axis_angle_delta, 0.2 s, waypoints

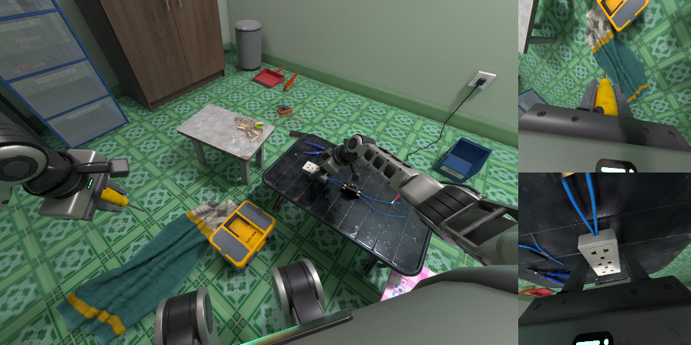R 538 -361 301, 37 30 -88, -63 78 0, 62. L 404 218 529, 28 -4 -96, -92 28 -28, 27. Base. Head -15 50. Camera 114 -19 889, 62 -16 -77, -25 -97 0

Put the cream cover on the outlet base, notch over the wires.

right position: 0.0 0.0 0.2; rotation: 0.08 -0.99 -0.08 0.2
left position: 0.0 0.0 0.0; rotation: -0.14 -0.08 -0.99 0.1; gripper: 0.0
base: 0.0 0.0 0.0
